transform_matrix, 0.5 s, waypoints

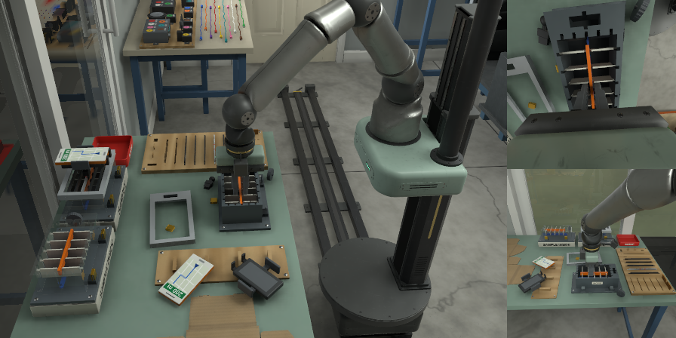R 522 302 908, 0 -1 -100, -100 0 0, 12. Base. Camera 571 1276 1674, -7 -81 -58, -100 8 1
matrix: -0.003 -1.000 -0.002 0.522 -1.000 0.003 -0.006 0.302 0.006 0.002 -1.000 0.908; gripper: 0.012
base: 0.000 0.000 0.000

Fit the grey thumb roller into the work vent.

matrix: -0.050 -0.999 -0.003 0.513 -0.999 0.050 -0.006 0.290 0.006 0.003 -1.000 0.935; gripper: 0.017
